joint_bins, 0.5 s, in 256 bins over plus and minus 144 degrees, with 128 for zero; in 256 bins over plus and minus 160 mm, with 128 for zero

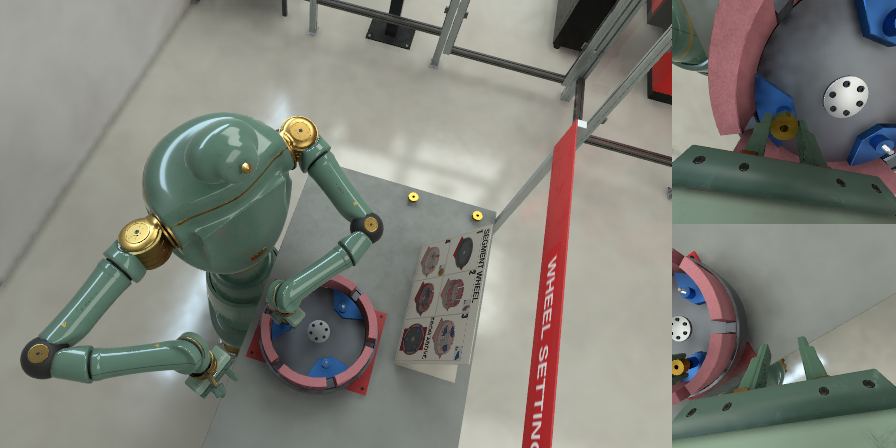R joints 106 78 -107 135 -133 81 26, 404 -303 1030, 37 8 -93, 20 -98 0, 39. L joints 81 3 -94 99 -139 106 158, 352 -60 945, 0 0 -100, 100 9 0, 34. Torso joints 371. Base. Camera 654 -259 2307, -28 34 -90, 68 73 6

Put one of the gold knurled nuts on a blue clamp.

128 128 128 128 128 128 128 89 133 128 123 128 136 121 94 0 128 128 128 128
